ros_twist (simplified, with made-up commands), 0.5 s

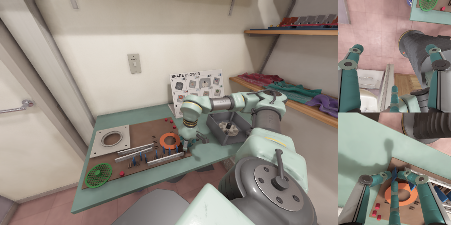R 301 -370 55, 0 0 -100, 53 85 0, 17, tips 0 -17 147, 14 8 146, -15 8 146. L 319 265 347, 0 0 -100, 22 -98 0, 142, tips 0 82 147, 71 -41 147, -71 -41 147. Base. Head -42 36. Camera 89 -59 529, 60 -54 -59, -67 -74 0

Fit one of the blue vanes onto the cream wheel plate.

right_twist: {linear: {x: 0.000, y: 0.000, z: 0.000}, angular: {x: 0.00, y: 0.00, z: 0.00}}
right_gripper: {position: 0.001}
right_thumb: {thumb_x: 0.000, thumb_y: 0.011, thumb_z: 0.000}
right_index: {index_x: -0.010, index_y: -0.005, index_z: 0.000}
right_middle: {middle_x: 0.007, middle_y: -0.004, middle_z: 0.000}
left_twist: {linear: {x: 0.000, y: 0.000, z: 0.000}, angular: {x: 0.00, y: 0.00, z: 0.00}}
left_gripper: {position: 0.142}
left_thumb: {thumb_x: 0.000, thumb_y: 0.000, thumb_z: 0.000}
left_index: {index_x: 0.000, index_y: 0.000, index_z: 0.000}
left_middle: {middle_x: 0.000, middle_y: 0.000, middle_z: 0.000}
cmd_vel: {linear: {x: 0.000, y: 0.000}, angular: {z: 0.000}}
head: {pan: 0.00, tilt: 0.00}
